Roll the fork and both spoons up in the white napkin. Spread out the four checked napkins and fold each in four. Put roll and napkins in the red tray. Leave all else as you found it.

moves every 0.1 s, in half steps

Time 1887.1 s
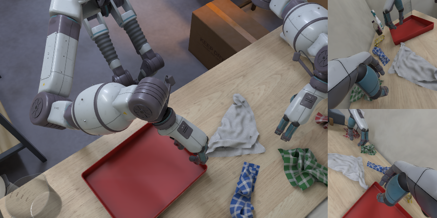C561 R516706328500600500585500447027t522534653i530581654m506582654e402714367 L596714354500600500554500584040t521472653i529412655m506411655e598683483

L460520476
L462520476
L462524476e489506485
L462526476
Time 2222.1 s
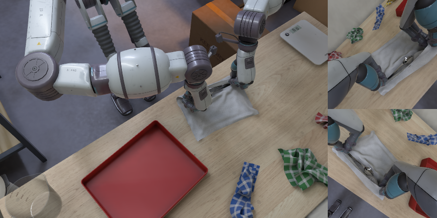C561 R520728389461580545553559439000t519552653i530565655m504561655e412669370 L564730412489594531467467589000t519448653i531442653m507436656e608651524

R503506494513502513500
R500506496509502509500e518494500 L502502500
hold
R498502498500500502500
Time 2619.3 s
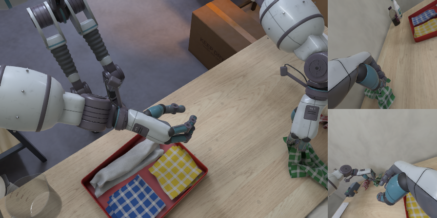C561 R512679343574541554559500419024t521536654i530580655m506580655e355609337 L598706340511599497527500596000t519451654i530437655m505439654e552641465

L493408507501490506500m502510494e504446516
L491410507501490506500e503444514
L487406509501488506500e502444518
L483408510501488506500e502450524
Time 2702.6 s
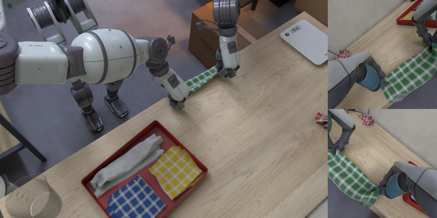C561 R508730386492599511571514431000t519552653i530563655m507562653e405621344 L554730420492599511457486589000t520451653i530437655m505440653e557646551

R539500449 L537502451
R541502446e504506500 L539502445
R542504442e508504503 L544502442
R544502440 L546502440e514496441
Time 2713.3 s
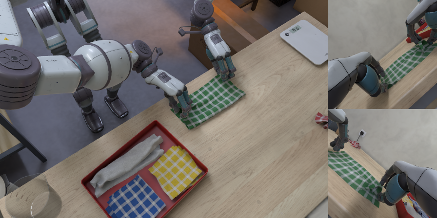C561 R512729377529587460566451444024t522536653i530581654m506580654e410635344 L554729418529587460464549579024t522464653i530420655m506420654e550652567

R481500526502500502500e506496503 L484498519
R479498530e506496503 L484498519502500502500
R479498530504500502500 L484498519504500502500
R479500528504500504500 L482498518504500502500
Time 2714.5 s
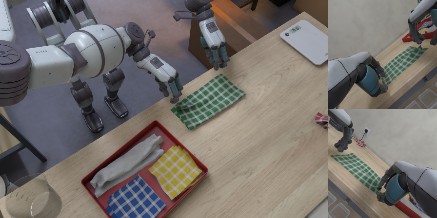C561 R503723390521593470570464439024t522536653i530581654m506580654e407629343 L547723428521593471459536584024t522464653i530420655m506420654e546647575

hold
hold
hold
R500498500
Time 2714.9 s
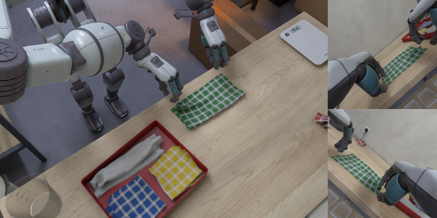C561 R503722390520594472571467438024t522536653i530581654m506580654e406628343 L547722428520594472460534585024t522464653i530420655m506420654e546647575

hold
hold
hold
R511502489506500505500 L500500500
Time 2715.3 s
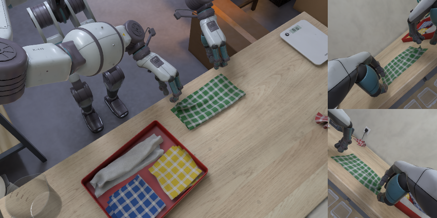C561 R503722390520594472571467438024t522536653i530581654m506580654e406628343 L547722428520594472460534585024t522464653i530420655m506420654e546647575

R524502478513500511500
R531502471519500514500e481486492
R533500471523500516500e486486497 L500500500
R531502473523500514500e484490495
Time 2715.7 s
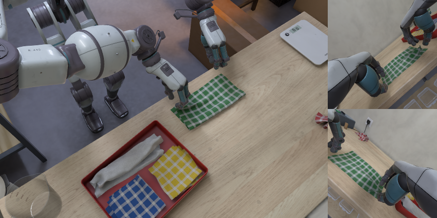C561 R508723385511598484573481435024t522536653i530581654m506580654e403626342 L546722428520594472460534585024t522464653i530420655m506420654e546647575

R526504478519500512500
R516520483515500511500
R511532487513500509500
R509538491511500507500
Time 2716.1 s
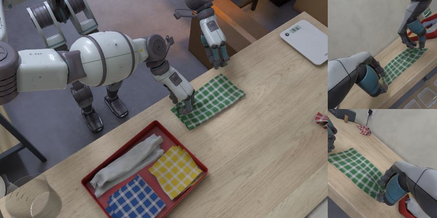C561 R512727382501600497574497433024t522536653i530581654m506580654e403627342 L547722428520594472460534585024t522464653i530420655m506420654e546647575

R507534495508500505500e506518501
R504518498
R500506500502500500500
hold
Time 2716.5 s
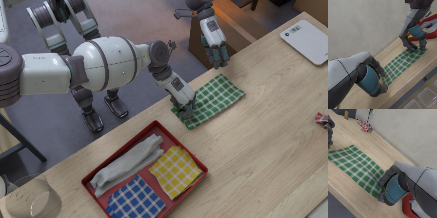C561 R513731381500600500574500433024t522536653i530581654m506580654e404630342 L547722428520594472460534585024t522464653i530420655m506420654e546647575

hold
R496500504
R491500509
R487500515
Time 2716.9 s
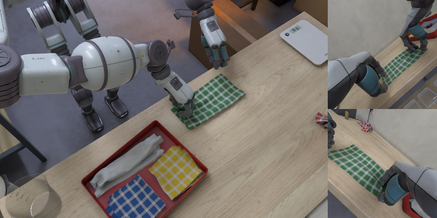C561 R512731382500600500574500433024t522536653i530581654m506580654e403630342 L547722428520594472460534585024t522464653i530420655m506420654e546647575

R482500516
R480502516
R480502516e498496500
R482500518e500496500
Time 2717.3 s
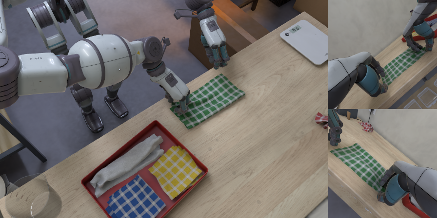C561 R508731386500600500574500433024t522536653i530581654m506580654e402630341 L547722428520594472460534585024t522464653i530420655m506420654e546647575

R482500518e500496500
R482502518
R485498515
R487500513
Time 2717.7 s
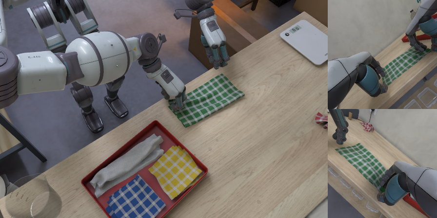C561 R504731390500600500574500433024t522536653i530581654m506580654e402630341 L547721428520594472460534585024t522464653i530420655m506420654e546648576

R489498511
R491492509
R491486507
R493478505
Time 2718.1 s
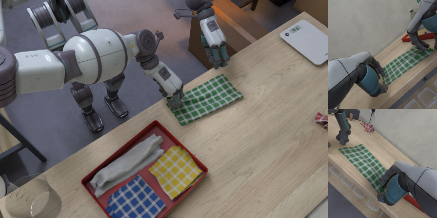C561 R502729391500600500574500433024t522536653i530581654m506580654e401629341 L547722428520594472460534585024t522464653i530420655m506420654e546648576

R493474505e496476502
R496476504
R498480504
hold
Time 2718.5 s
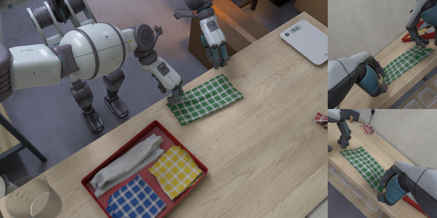C561 R501724392500600500574500433024t522536653i530581654m506580654e400626341 L547722428520594472460534585024t522464653i530420655m506420654e546647575

R500496500
hold
hold
R507496493498496498500t500496500i500504500m500504500 L500498500502504502500t500504500i500496500m500496500
R514492483498492496500t500492500i500507500m500508500 L500494498504510502500t500507500i500493500m500493500
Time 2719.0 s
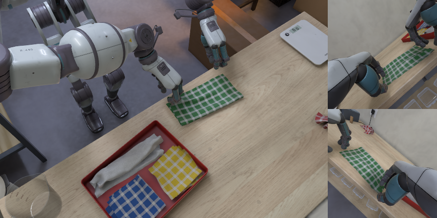C561 R502724392500600499575499434026t521535653i530581654m506581654e399625341 L546721428519594473460533586026t522465653i530419655m506419654e546647576

R518488476498488496500t500491500i500509500m500509500 L502492496504516502500t500509500i500491500m500491500
R521488470498486496500e480492494 L500492496504520504500
R525488468499484494500e482490496 L498492496506524505500
R527488468499480494500e478494494 L499490494508526505500
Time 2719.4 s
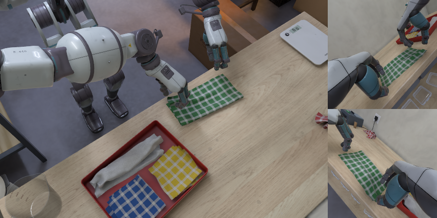C561 R506722386503600498581496442043t521527653i530590654m506590654e396624340 L546720427514596474472529592043t521474653i530410655m506410654e545646577

R529486465497478494500t500499500e475494492 L499488492508528505500
R530490463499478494500e475496492 L499490492507530507500
R531486465499478492500e478492494 L497488490506532505500
R531488467499476494500 L497492490508532505500
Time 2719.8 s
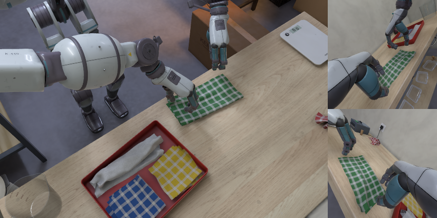C561 R512719379507600497588492454044t521526653i530590654m506590654e392622339 L546718426506597476489524596043t521474653i530410655m506410654e546645575

R529490469499474494500 L497494488508534505500
R529486469499474494500 L497490486508534505500
R525492474499474494500 L493494485508534503500
R524492480498474496500 L491494487508534501500
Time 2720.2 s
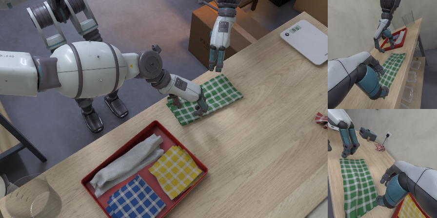C561 R519716372512599497596488474044t521526653i530590654m506590654e390620338 L544716423498598482515518597043t521474653i530410655m506410654e549647570

R519494486498474498500e505478507 L491496487508532501500
R517496492498476498500e509472509 L493496485506530501500
R516498500500476498500e517466514 L492498483506530499500
R516502505500474502500e526462519 L490500483506530497500e521500452
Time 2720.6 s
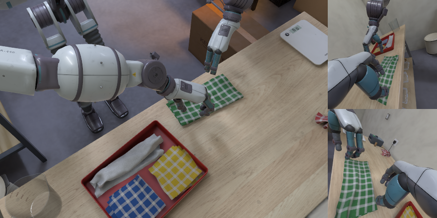C561 R523716370514599498599486492044t521526653i530590654m506590654e392615340 L542715420495599487537514592043t521474653i530410655m506410654e553648562

R519502512500472504500e538462524 L486502479506532497500e521500448
R525502516497470506500e546468526 L483502472506534497500
R532502519497470506500e546486522 L479506472506534497500
R534506519499472506500e534528505 L479506472506532497500
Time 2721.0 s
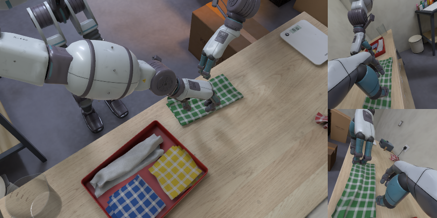C561 R527716373511599499599490511044t521526653i530590654m506590654e401609345 L539716416495600491556510582043t521474653i530410655m506410654e557649550

R536504521499470506500e525564492 L479506470507530495500
R536508525499468508500 L475508466507532495500
R536510525499468508500 L475510466507532495500
R538510526499472506500 L477510468506530497500
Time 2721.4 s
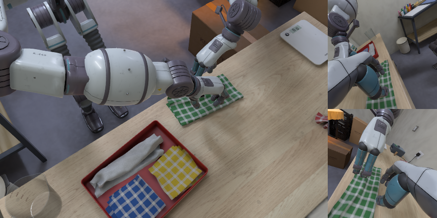C561 R535717378504600500594496535044t521526653i530590654m506590654e406624344 L533717409498600497576504565043t521474653i530410655m506410654e560651536

R534514523499476506500 L481512472504526496500
R528514521497480506500e541538514 L482514478502522496500e505504448
R519518514498486504500e529528513 L487518485502514498500e504502462
R511522509500492502500e517522508 L491524491502508498500e502504476
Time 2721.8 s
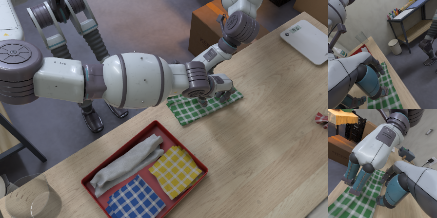C561 R541720383500600499588500548044t521526653i530590654m506590654e414633347 L530720404499600500586501552043t521474653i530410655m506410654e562652525

R502542504e510530503 L496540498e501510490
R502558500e508534503 L498560498
R500554500e506530503 L502552500
R500528500 L500528500
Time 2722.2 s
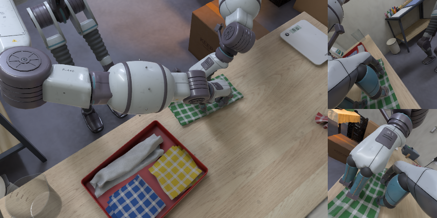C561 R541731383499600500587501550044t521526653i530590654m506590654e416640347 L529731404500600501586500550043t521474653i530410655m506410654e562655523

hold
L498500502
hold
hold
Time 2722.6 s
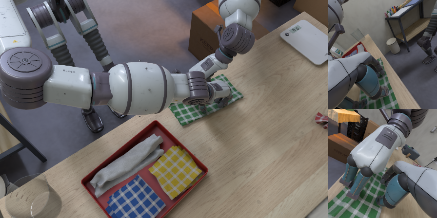C561 R541731383500600500587500549044t521526653i530590654m506590654e416640347 L529731404500600500586500551043t521474653i530410655m506410654e562655523

R502502500
R502504500 L500502500
R500506500 L500504500
R500506500 L500506500
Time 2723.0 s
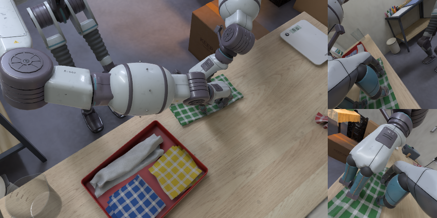C561 R542732383500600500587500550044t521526653i530590654m506590654e416641347 L529732404500600500586500551043t521474653i530410655m506410654e562655523

R500506500 L500508500
R500508500 L500508500
R500508500 L500506500
R500508500 L500508500
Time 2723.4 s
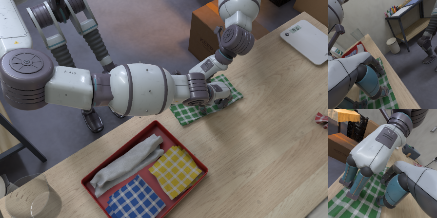C561 R542733383500600500587500549044t521526653i530590654m506590654e416641348 L529733404500600500586500551043t521474653i530410655m506410654e562656523

Li500499500
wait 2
Ri501500501m500501501
Li500498500
Rt500502500i500499500m500499500 Lt500498500i500501500m500502500
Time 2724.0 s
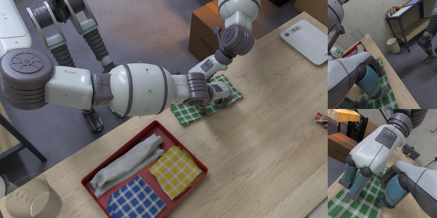C561 R542733383500600500587500549044t521526653i530590655m506590655e416642348 L529733404500600500586501551043t521474653i530411654m506410654e562656523

R498508500500498500500t500505500i500496500m500495500 Lt500495500i500504500m500505500
Ri500494500m500495500
R500508498t500505500m500495500 Lt500496500i500504500m500505500
Rt500505500i500494500m500495500 Lt500496500i500504500m500505500
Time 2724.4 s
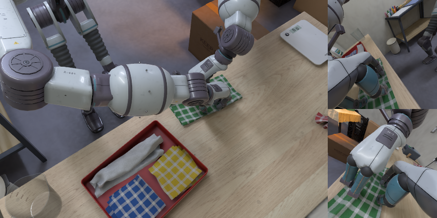C561 R542733383500600500587500550034t521530653i530585655m506584655e416642347 L529733404500600500586500551034t522469653i529414654m506416654e562656523

Ri500494500m500495500 Li500504500
Rt500505500i500494500m500495500 Lt500496500i500504500m500505500
Rt500505500i500494500m500495500 Lt500496500i500504500m500505500
R500508500t500505500i500494500m500495500 Lt500496500i500504500m500505500
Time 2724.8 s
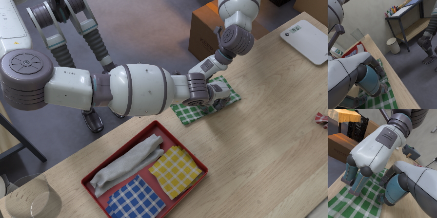C561 R542733383500600500587500550023t521535653i530578655m506578655e416642347 L529733404500600500586500551025t522466653i529418654m506422654e562656523

Rt500505500i500494500m500495500 Lt500496500i500504500m500505500
Rt500505500i500494500m500495500 Lt500496500i500504500m500505500
Rt500505500i500494500m500495500 Lt500495500i500504500m500505500
Rt500506500i500493500m500495500 L502508500t500495500i501504500m500505500
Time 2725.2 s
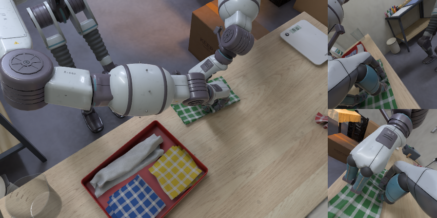C561 R542733383500600500587500550011t521540654i530571655m506571655e416642347 L529733404500600500586500551015t522461653i529423654m506428654e562656523

R500508498t500506500i500493500m500494500 Lt500495500i501504500m500505500
Rt500506500i500493500m500494500 Lt500495500i500504500m500505500
Rt500506500i500493499m500494500 L502508500t500494500i500504500m500505500
Rt500507499m500494499 Lt500494499i500504500m500505500
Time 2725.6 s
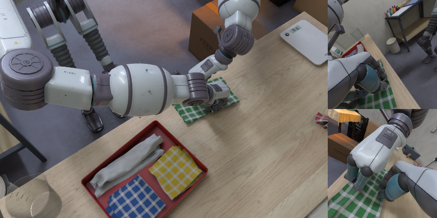C561 R542733383500600500587500550000t521545654i530564655m506564655e416642347 L529733404500600500586500551006t522457654i530428654m506434655e562656523

Rt500505499i500496499m500495499 L502506500t500493499i500505500m500505500
Rt502516495i499488496m500495498 Lt500494500i500505500m500505500
Rt503529489i499480492m501492496 L502508500t500495500i500505500
Rt504537484i498474488m501490494 Lt500494500i500506500
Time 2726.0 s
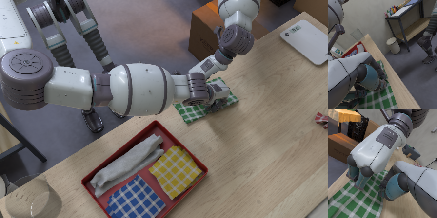C561 R541733383500600500587500550000t519546654i526563655m506560654e416642347 L529732404500600500586500551000t521454654i530432655m506438656e562656523

Lt500497499i500506500m500502499
Rt506537484 Lt501489497i500507498m500504498
L502508502t502475491i499515493m501508495
Lt504463485i499521490m501512494
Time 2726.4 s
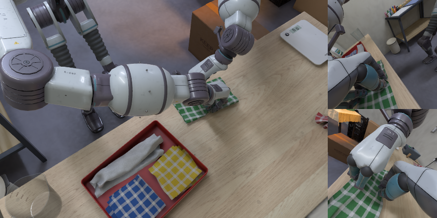C561 R542733383500600500587500550000t521547654i530563655m506559653e416642347 L529732404500600500586500551000t521452654i530433655m506438655e562656523

Lt505461483i498524489m501513493
L502508500
hold
hold
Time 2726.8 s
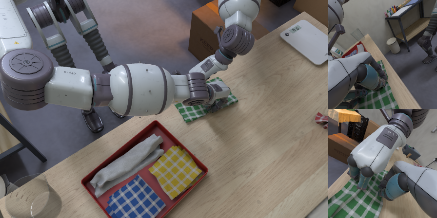C561 R542733383500600500587500550000t521547654i530563655m506559653e416642347 L529732404500600500586500551000t519450654i532435655m503439655e562656523

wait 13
R500502498 L502504502
R500494498 L502496502
R500486498 L502488500
R500478500 L500480500500502500500
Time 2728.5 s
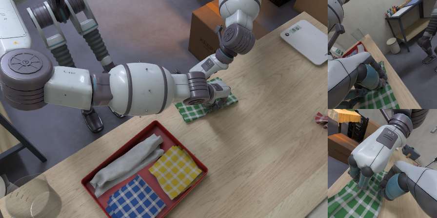C561 R542731383500600500587500550000t522547654i530563655m506559653e416641347 L530731404500600500586500551000t519449654i532435655m503439655e562656523

R500472502 L500474500i496522489
R500472502 L500472500
R500474502 L500474500
R500478502502502500500e500482500 L500478500
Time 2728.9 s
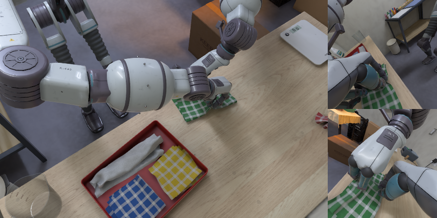C561 R542726383500600499587500550000t521547654i530563655m506559653e415638347 L530726404500600500587500550000t519449654i533436655m503439655e562654524

R500482502 L502482500
R500486500 L502486500
R500492500
L498498498
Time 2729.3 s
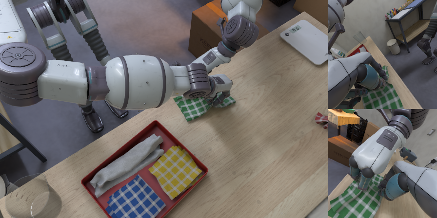C561 R542722384500600500587500549000t521547654i530563655m506559653e415636347 L530723404500600500587500550000t519449653i533436655m503439655e562653524

hold
hold
hold
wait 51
R500478500 L500478500
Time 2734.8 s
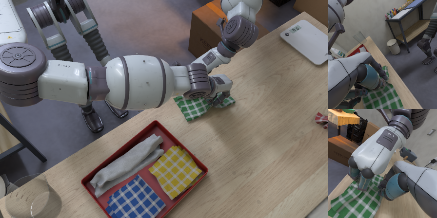C561 R542722384500600500587500549000t521547654i530563655m506559653e415636347 L530723404500600500587500550000t519449653i533436655m503439655e562653524

R500454498 L500454500e502478502
R498430498 L500430498
R496422498e494454501 L498418498
R500418496 L498414496
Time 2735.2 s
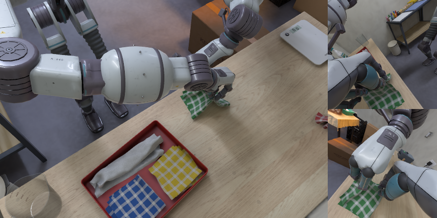C561 R541710383500600500587500549000t521547654i530563655m506559653e413629346 L530710403500600500587500550000t519449653i533436655m503439655e562648524

R502420496 L501420494
R498438496 L501436494
R501448492e496474502 L501448492
R499470490e496482500 L497466490e501486486
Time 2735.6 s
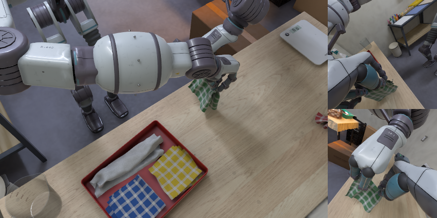C561 R542696382500600500587499549000t521547654i530563655m506559653e411622347 L530695402500600500587500550000t519449653i533436655m503439655e562645523

R495482485500498502500 L495482485
R492486475 L490486475500498500500
R487492467500498500500 L485494466
R482490456500496500500 L478490456500496500500
